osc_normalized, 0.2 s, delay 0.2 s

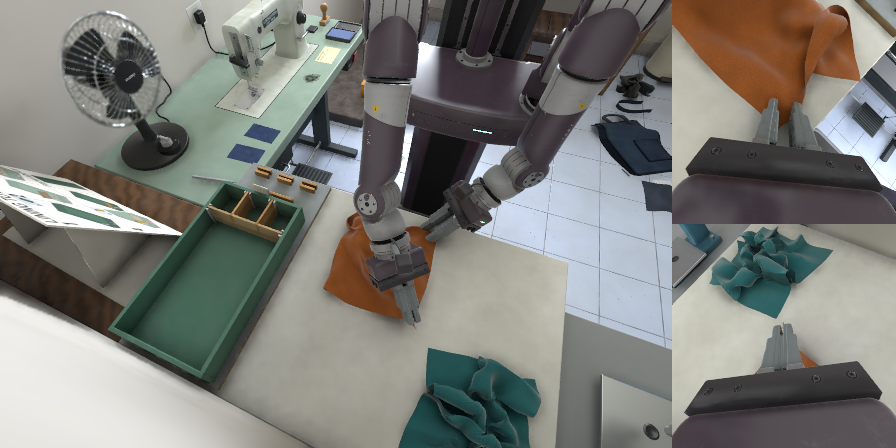R 597 44 58, 52 52 -68, 71 -71 0, 2. L 383 33 20, 40 -53 -75, -80 -61 1, 20. Base. Camera 814 15 657, -49 -25 -84, -39 92 -4

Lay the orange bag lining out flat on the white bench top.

[0.000, 0.000, 0.000, 0.000, 0.000, 0.000, 0.92, 0.003, -0.002, 0.000, -0.005, 0.006, -0.003, 0.21, 0.000, 0.000, 0.000]
